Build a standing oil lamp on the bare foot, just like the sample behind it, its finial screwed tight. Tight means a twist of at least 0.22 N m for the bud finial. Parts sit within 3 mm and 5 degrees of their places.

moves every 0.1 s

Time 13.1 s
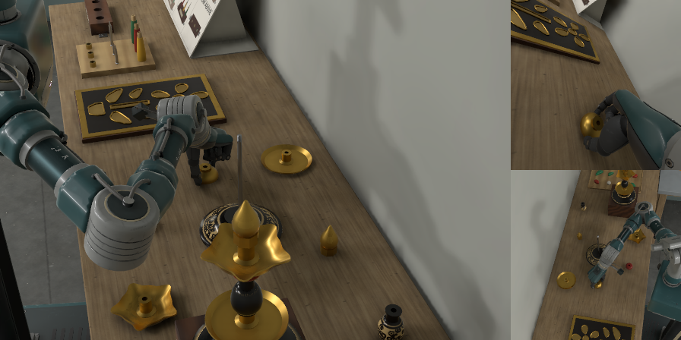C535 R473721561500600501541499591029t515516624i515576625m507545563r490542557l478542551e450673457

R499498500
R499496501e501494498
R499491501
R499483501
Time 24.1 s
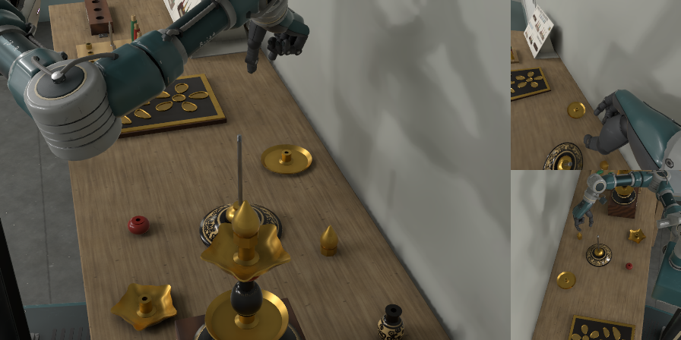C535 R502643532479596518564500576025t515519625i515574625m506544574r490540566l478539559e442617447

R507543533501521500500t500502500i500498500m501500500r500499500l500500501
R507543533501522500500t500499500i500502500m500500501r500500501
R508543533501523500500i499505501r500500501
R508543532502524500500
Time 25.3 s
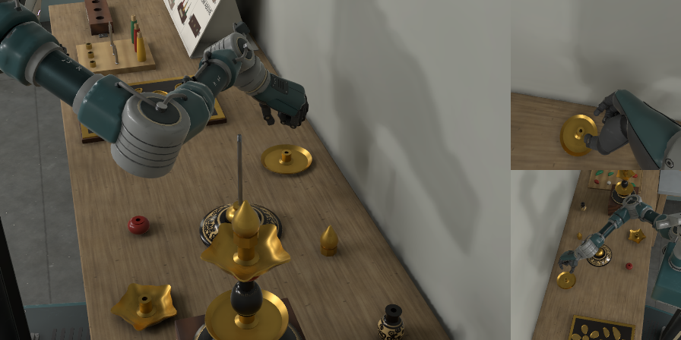C535 R514698571502594534600499496024t515520624i515574625m506544575r490540566l478539560e460645475

R504546518501514499500e500531530
R502538509500510499500e497524520
R500526504500507499500e497516512
R499513501
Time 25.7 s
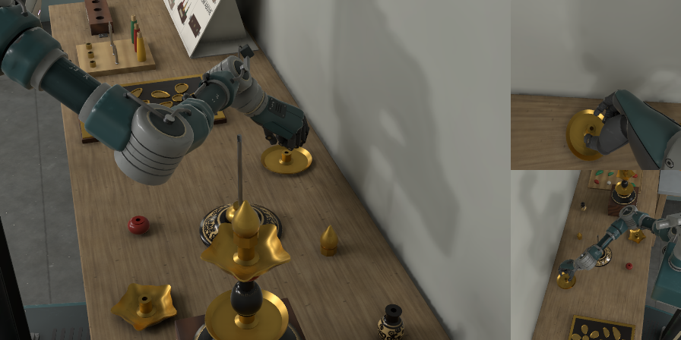C535 R515712575507594534598499483024t515520624i515574625m506544575r490540566l478539560e459655484

hold
hold
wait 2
R500507499t500503500i500497500
R500515498t500505500i500495500
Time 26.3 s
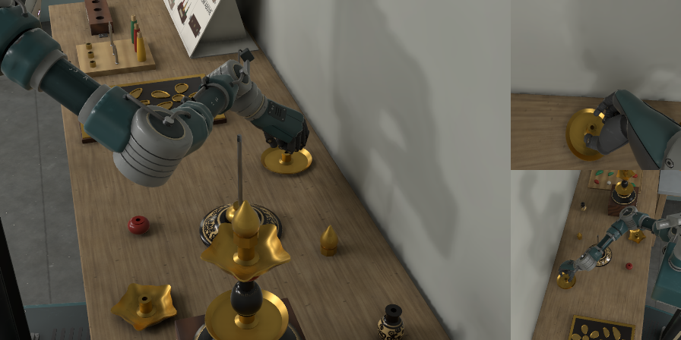C535 R515715574507594534598499482023t515521624i515573626m506543575r490540566l478539560e459656485

R499517498t500505500i500495500
R499513500t500504500i500495500
R499508500t500504500i500495500
R499503501t500504500i500495500
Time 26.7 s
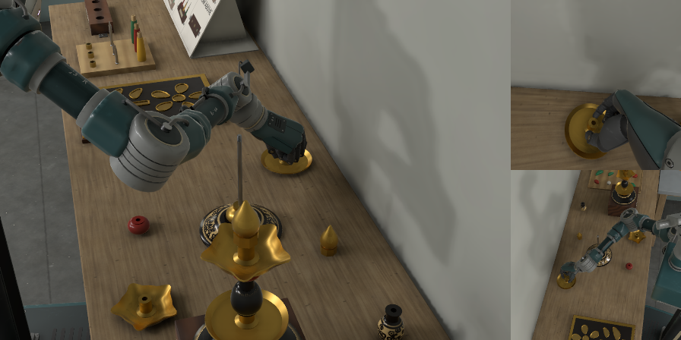C535 R515720573507594534598499483014t515526624i515567626m506543575r490540566l478539560e457658485

Rt500504500i500494500
Rt500504500i500494500
Rt499504500i500494500
Rt499500500i500497500
Rt500506498i501493497m500500499r500500499l501500499
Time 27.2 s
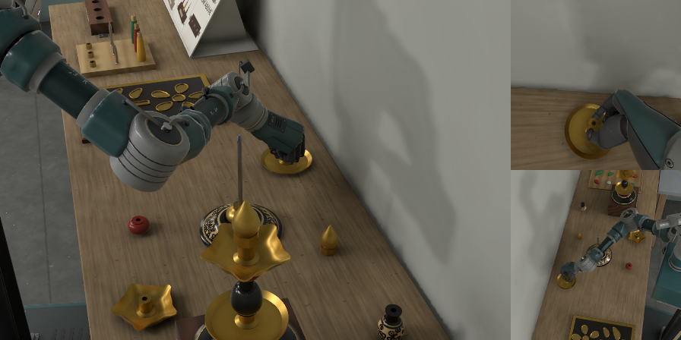C535 R515719574507594534598499482009t515529625i515562626m506544575r490540566l478539560e457658485

Rt501513496i502487495m500500497r500500497l501500497
Rt502518494i503483493
Rt502517495i503484494m500500497r500500497l501500497
Rm500500497r500500497l501500497
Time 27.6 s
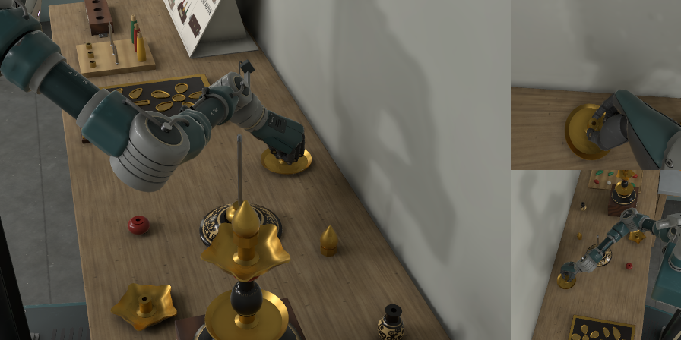C535 R515720574507594534598499483007t515530624i516560625m506544572r490540563l479539557e457659485

Rm500500497
Rm500500497r500500497l500500498
Rm500500497r500500497l500500498
hold
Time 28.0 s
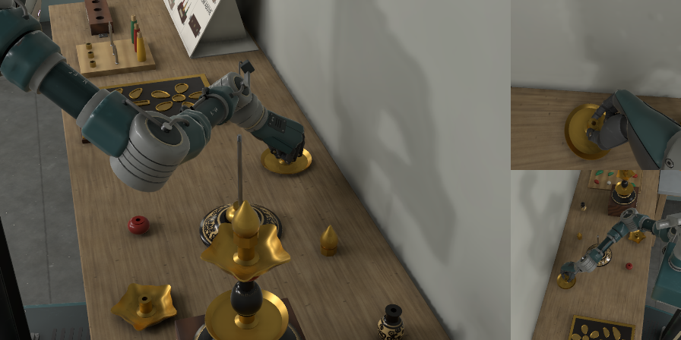C535 R515720573507594534598499482007t515531624i516560625m506544568r490540560l479539554e457659485

Rm500500497r500501498l500501498
hold
R499497501t503516495m500500497r500501498
R499488501
R499475500m500501498r499501499l500501499e505488496
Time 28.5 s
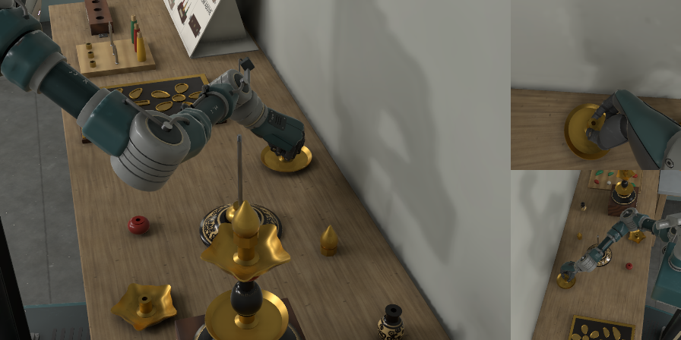C535 R515717574507594534598499482007t516531624i516560625m506544564r490541557l479540552e457658485

R499459500500499500500e508480492
R499448500500496500500e510474489
R499442498500489500500r500502499l500501499e508469482
R498441494499482500500e505464476
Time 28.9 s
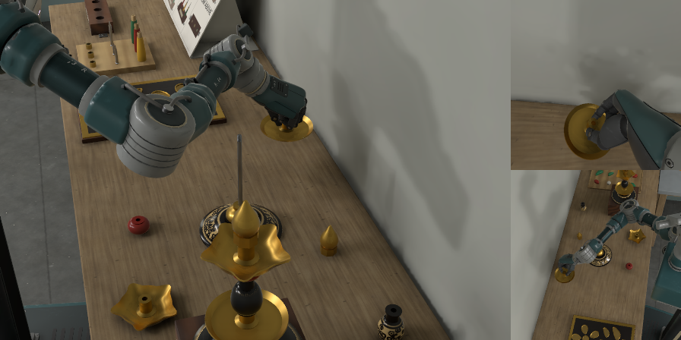C535 R515696573504594534600498493007t516531624i516560625m506545563r490542556l478542551e461648480

R494445484500476501500e497461465
R489451474500472501500
R485460462500469501500
R482466456500467501500
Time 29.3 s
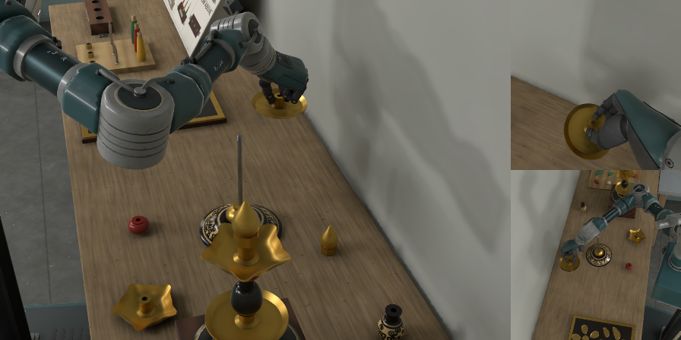C535 R510677561490594532595499532007t517531624i516560625m506545563r490543556l478542551e457633464

R480470453500468501500
R480471454501470500500
R480472455501473500500
R481473457501476501500
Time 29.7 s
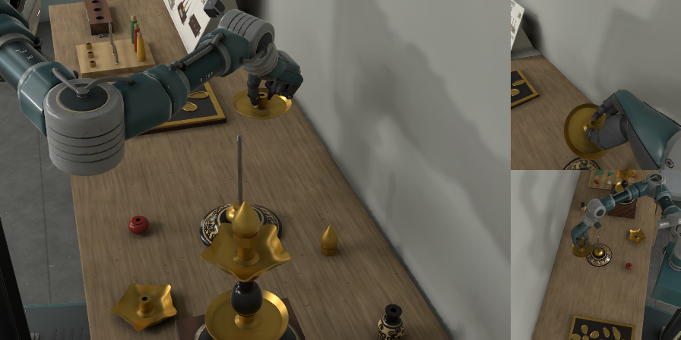C535 R501666541478594526574498567007t517531624i516560625m506545563r490543556l478542551e444624449

R485478465500483501500
R490485476500490501500
R494493489500495501500
R497498497
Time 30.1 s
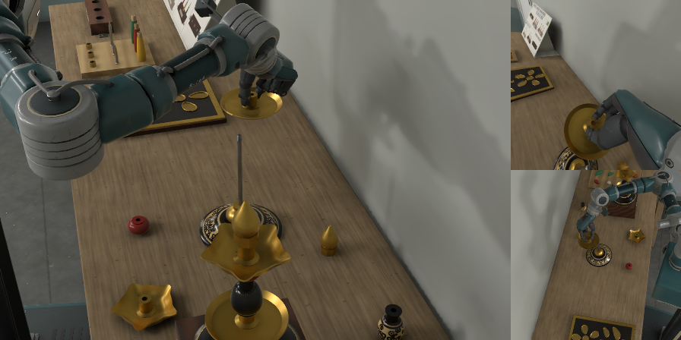C535 R498661532475594523565499576007t517531624i516560625m506545563r490543556l478542551e438622444

hold
hold
R495500489
R491501477499500499500
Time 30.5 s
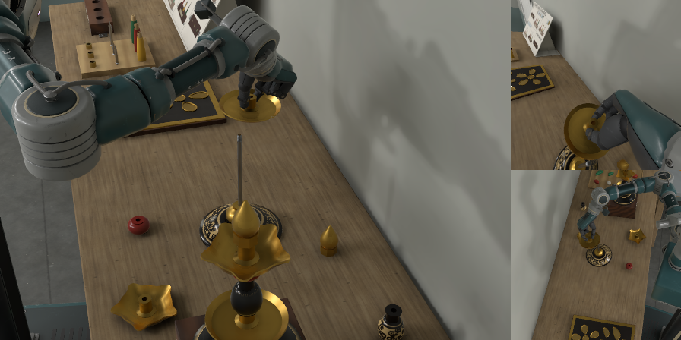C535 R497661531474594523564499576007t517531624i516560625m506545563r490543556l478542551e437623443

R488501468499500498500
R488502469499500498500t500517495
R491506477499501499500
R494509488
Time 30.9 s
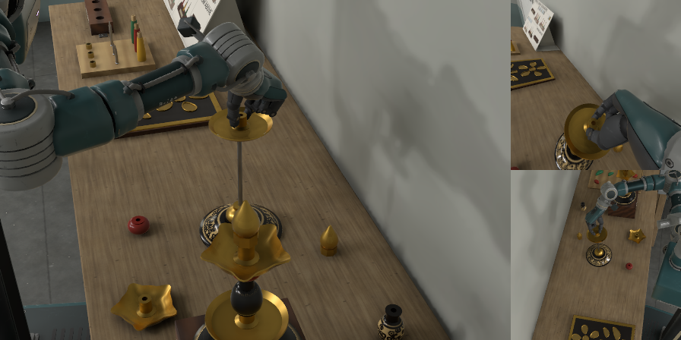C535 R493663518477595522565498576007t516531624i516560625m506545563r490543556l478542551e427621437

R497509496499500500500
R499507500
R499507501
R498507501
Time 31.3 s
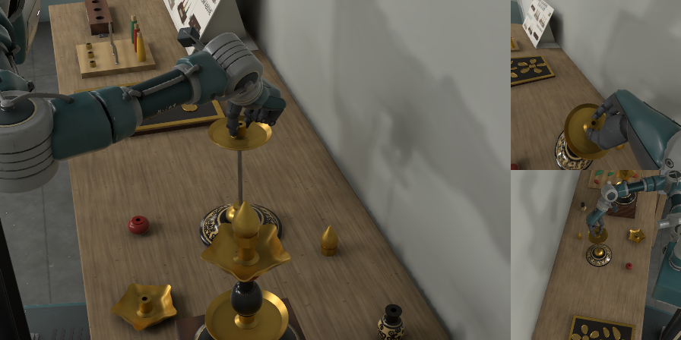C535 R493667517477595521565499576007t516531624i516560625m506545563r490543556l478542551e426622437

R498504501
hold
hold
R499511501
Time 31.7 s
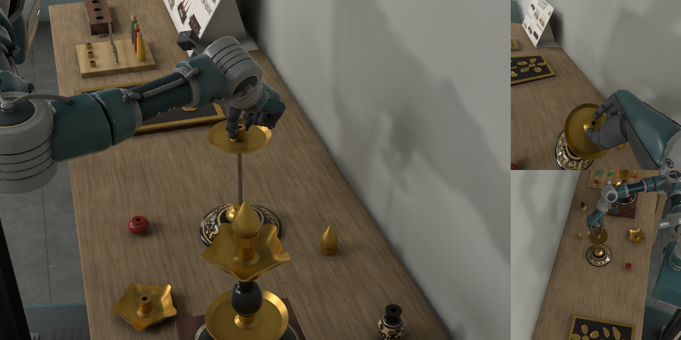C535 R493668517477595521565499576007t516531624i516560625m506545563r490543556l478542551e426622437

R499524501e500502500
R499539501
R499546501
R498552501
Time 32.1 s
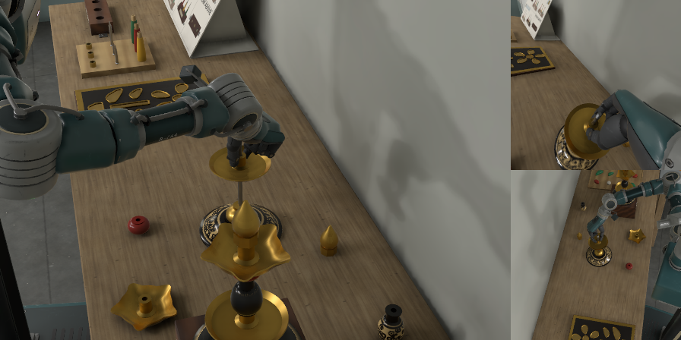C535 R493685517476595521565499576007t516531624i516560625m506545563r490543556l478542551e426625438

R498551501
R499543501
R499534501
R499522501
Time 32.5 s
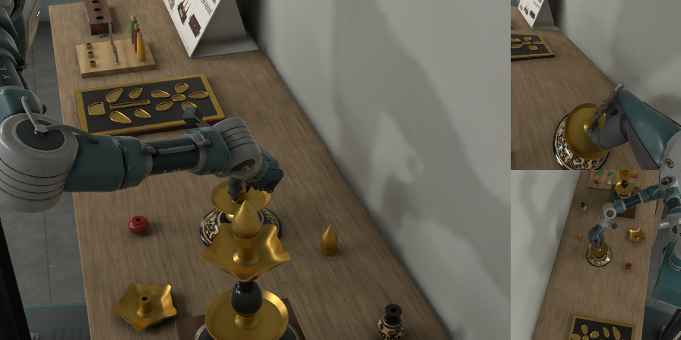C535 R493703517477595521565499576007t516531624i516560625m506545563r490543556l478542551e428632440

R498512501
R499504501
hold
hold
R499501501500499500500t501509498i501492498
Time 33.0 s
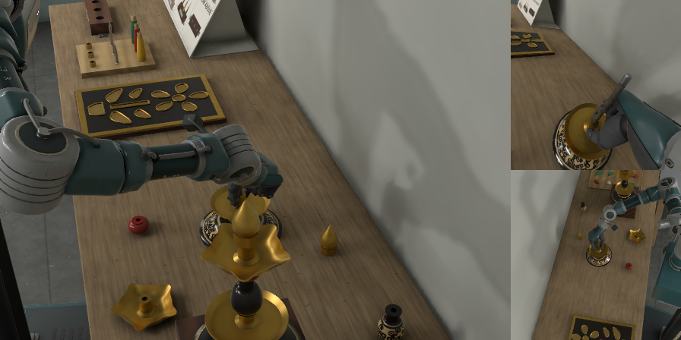C535 R493704517477595521565499576007t516531624i516560625m506545563r490543556l478542551e429633440

R499500501t500501500i500500501
Rt500499500i500501500
R499498500t500499500i500502500
R500490499500501500500t500498499i500502499
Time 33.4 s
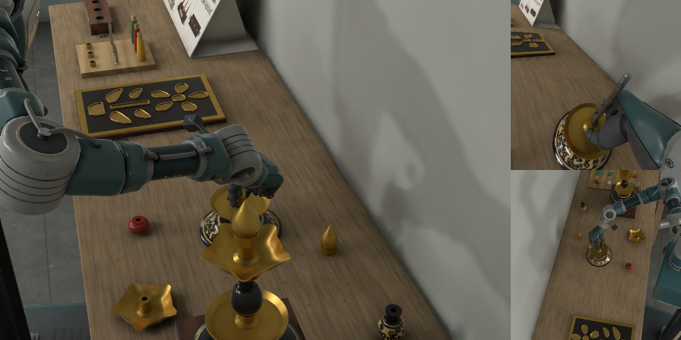C535 R493704517477595521565499576010t516529625i516562626m506545563r490543556l478542551e429633440

R502479498t500498500i500502500
R504465497t499492500i499509500m500498503r500498504l500498503e497484495
R505454496t499487500i499514500m500498505r500499504
R505447496t499485500i499517500m500498508r500498507l501498506
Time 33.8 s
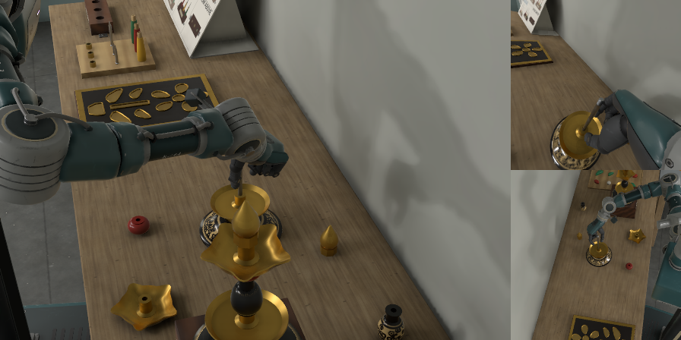C535 R495689515477595522565498576024t515519624i515573626m506543567r490542559l478540553e428628439

R505445496m500500506l501500504
R506444496m500501506r500500504l501500502
R508448493500501500500r500500502l500500502
R516469482500506500500r500500502
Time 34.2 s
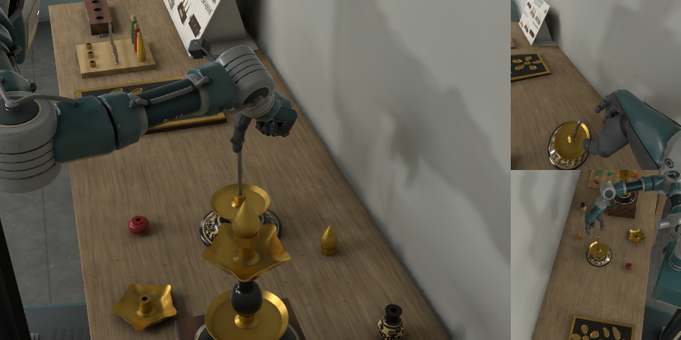C535 R498667512478595522566498575037t515511624i515582626m506544574r490541564l478540557e427622437

R526492470500513501500
R532510462501521501500r500500502l500500501
R533517460501526501500
R532519459501531501500l501500501
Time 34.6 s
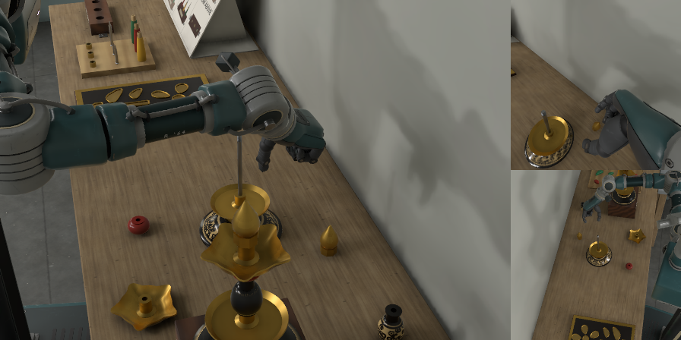C535 R512671497484594530586499551037t515511624i515582626m506544574r490541566l478540559e425622437

R532519460501534500500e494497497
R532519461501536500500
R532519461501538499500
R531519461501539499500l500499501
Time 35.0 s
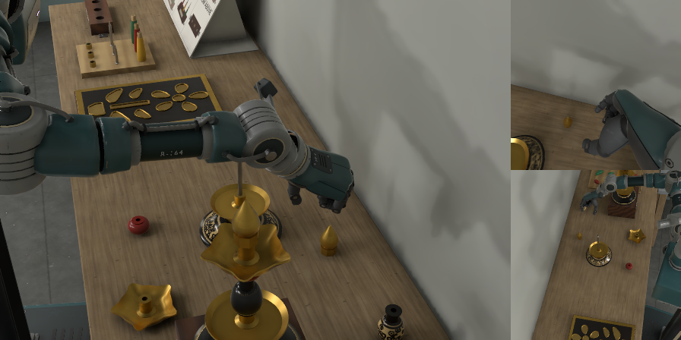C535 R526679480500593536600499502037t515511624i515582626m506544574r490541566l479540559e424622436

R531519461501539499500
R532519462501538499500
R532519463501537498500
R532519463500536498500
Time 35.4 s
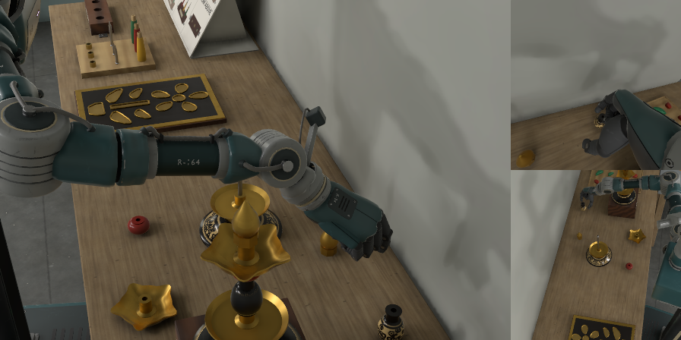C535 R540687463520592534587499451037t515511624i515582626m506544574r490541566l479539560e429625439

R531521464500533498500
R526529470500529498500
R520535478500525499500
R511533488500517499500e521517519
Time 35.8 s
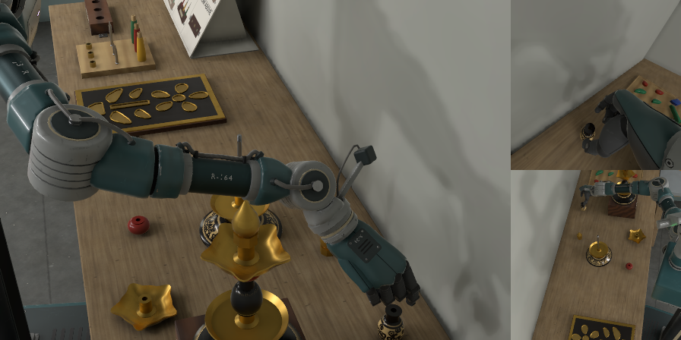C535 R550697452531592526565500424037t515511624i515582626m506544574r490541566l479539560e439632446

R504525496499511499500e512510513
R499513500
hold
R499500502
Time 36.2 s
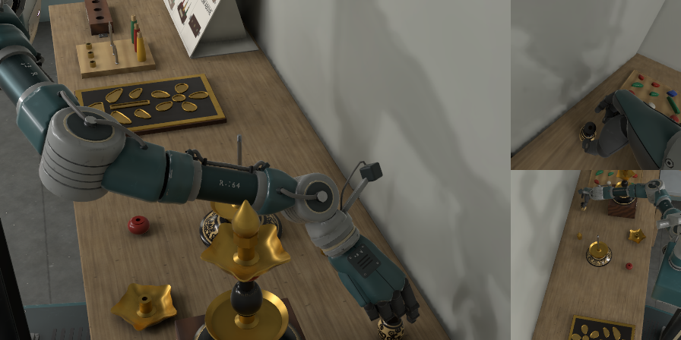C535 R552704450534591522557499418037t515511624i515582626m506544574r490541566l479539560e442635449

hold
R499501502t500503500i500497500
R499508502t500505500i500495500
R500516503500501500500i500495500
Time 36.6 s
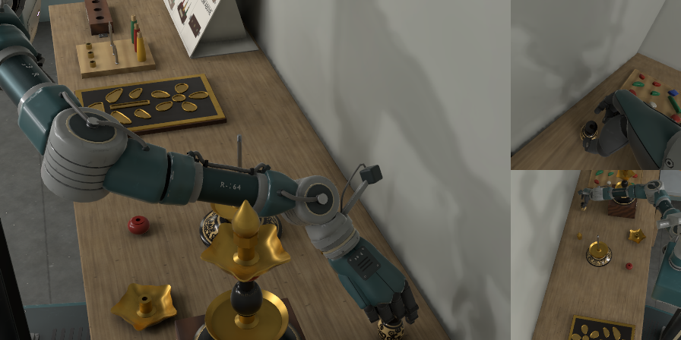C535 R552707451534591522557499418032t515514624i515579626m506544574r490541566l479539560e442635450

R500525503t500504500i500495500
R499528502t500504500i500495500
R498525501t500504500i500494500
R498517501t500504500i500494500
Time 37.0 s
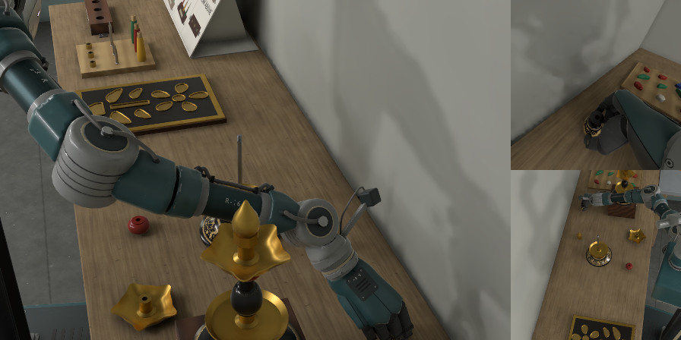C535 R552717451534592522556499417025t515519624i515573626m506544574r490541566l479539560e444641454

R498508501t500504500i500494500
Rt500504500i500499500
Ri500494499r500500499l500500499
Rt500510498i501488497m500500498r500500497l500501498
Rt501516496i502481495m500500497l501500497
Ri503481495m500500497r500500497l501501497
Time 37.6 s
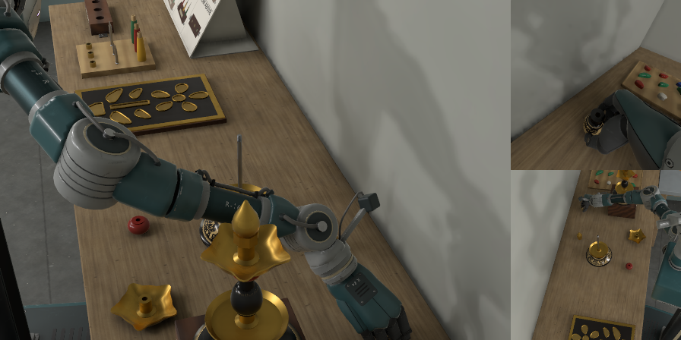C535 R552719451534591522556499417021t515521624i515571625m506544572r490541564l479539558e445642455

Rt501517496i503480495m500500497r500500497
Rm500500497r500500497l501500498
Ri502481495m500500497r500500497l500500498
Rm500500497r500500497l500500498
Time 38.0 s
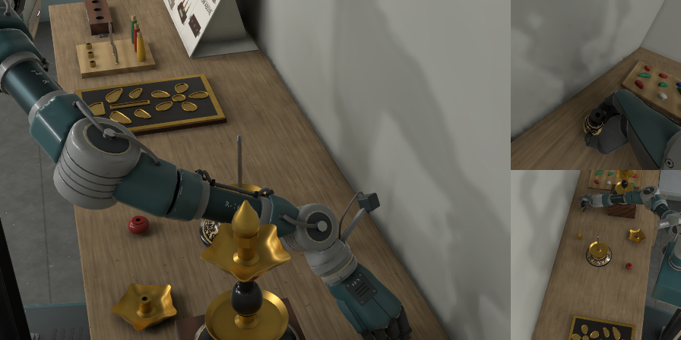C535 R552719451534592522556499417021t515521624i515571625m507544569r490541561l479539555e445642455

hold
R499497501m500500497r500501497l500501498
R499489501
R499478502m500500497l500501498
R498463507500498499500m500501498r499501498
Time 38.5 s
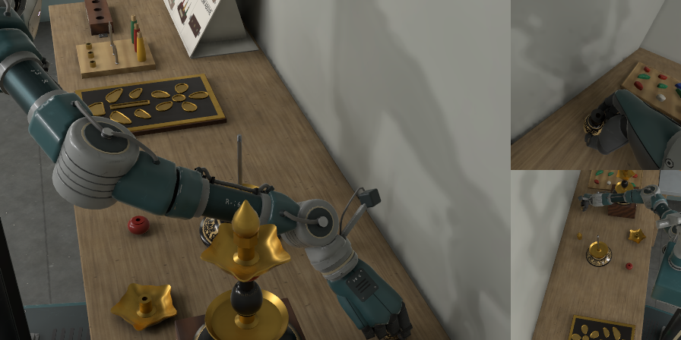C535 R552717451534592522556499417021t514521624i515570625m507544565r490541557l479541552e444641453

R495454515500496500500e492479486
R492457529500489500500e491479486
R490465541500482500500e491484488
R487473547501475500500e492489490
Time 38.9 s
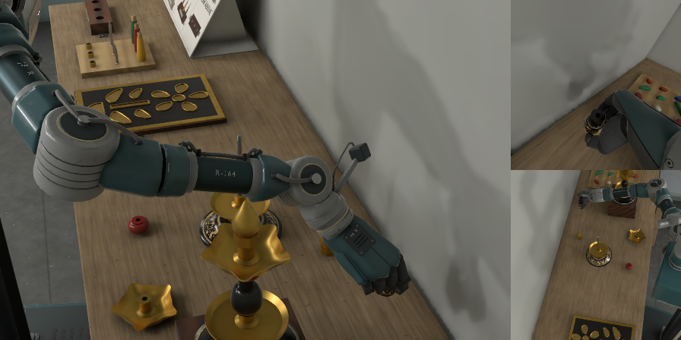C535 R550701460532592525565498424022t514521624i514570625m507545563r490542556l478541551e440633447

R487473547501472500500e492487491
R483473546500469500500
R481472545500466500500
R477472543501464500500
